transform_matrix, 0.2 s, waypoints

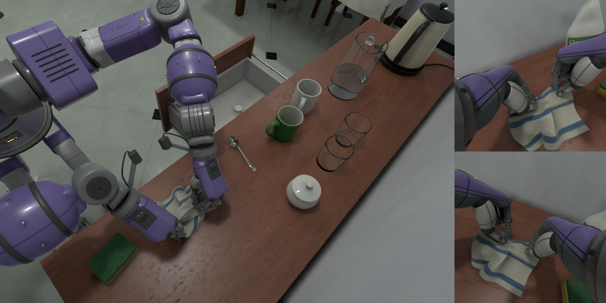R 536 183 893, -1 33 -94, 100 5 0, 0, tips 16 48 124, 15 62 125, 7 45 63, -10 43 55. L 549 253 894, -2 -34 -94, -100 5 0, 0, tips 17 -35 124, 17 -50 125, 6 -45 63, -10 -43 55. Camera 728 101 1545, -32 41 -85, 70 71 8
right matrix: -0.050 0.999 -0.014 0.536 0.941 0.052 0.334 0.183 0.335 0.003 -0.942 0.893; gripper: 0.000; thumb: 0.016 0.048 0.124; index: 0.015 0.062 0.125; middle: 0.007 0.045 0.063; ring: -0.010 0.043 0.055
left matrix: -0.050 -0.999 -0.017 0.549 -0.939 0.053 -0.339 0.253 0.340 -0.001 -0.941 0.894; gripper: 0.000; thumb: 0.017 -0.035 0.124; index: 0.017 -0.050 0.125; middle: 0.006 -0.045 0.063; ring: -0.010 -0.043 0.055

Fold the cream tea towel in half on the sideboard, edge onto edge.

right matrix: -0.049 0.999 -0.016 0.532 0.941 0.052 0.336 0.183 0.336 0.001 -0.942 0.889; thumb: 0.016 0.057 0.120; index: 0.017 0.052 0.122; ring: -0.010 0.043 0.056
left matrix: -0.050 -0.999 -0.017 0.545 -0.939 0.053 -0.339 0.253 0.340 -0.001 -0.941 0.890; thumb: 0.016 -0.045 0.120; index: 0.019 -0.040 0.121; middle: 0.007 -0.044 0.063
